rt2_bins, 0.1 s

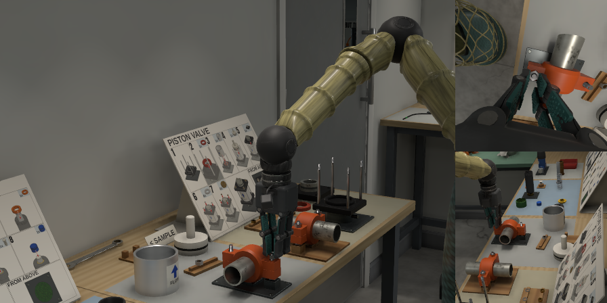R 559 -174 97, 0 1 -100, 95 -32 0, 16. Camera 168 1319 683, 31 -92 -23, -95 -31 -2

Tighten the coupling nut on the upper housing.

0 126 130 128 128 128 89 254
